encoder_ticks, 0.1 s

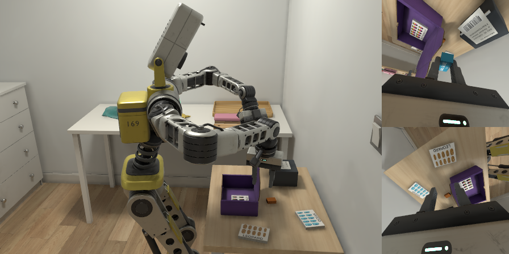R joints 113 76 -117 119 -82 77 -24, 369 -302 956, 2 15 -99, -91 42 5, 43. L joints 92 40 -96 108 -83 50 -12, 445 22 982, 14 -57 -81, 97 23 0, 25. Torso joints 415. Base. Camera 56 -1287 1543, 7 93 -35, 100 -9 -3
3332,2909,717,3397,1120,2923,1771,43,3097,2506,954,3280,1101,2612,1915,25,415,0,0,2048

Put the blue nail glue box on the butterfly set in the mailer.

3295,2790,727,3256,1146,2917,1871,40,3144,2551,937,3444,983,2612,2163,24,415,0,0,2048
